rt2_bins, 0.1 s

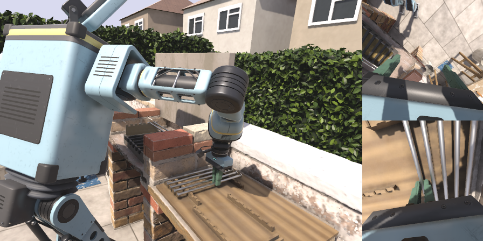R 259 -530 39, 1 1 -100, 57 82 1, 9. L 342 308 400, 0 0 -100, 0 100 0, 110. Base. Camera -538 -707 506, 89 39 -26, 41 -91 5

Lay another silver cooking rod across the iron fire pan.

0 128 128 137 128 128 128 254 128 128 128 128 128 128 0 128 128 128
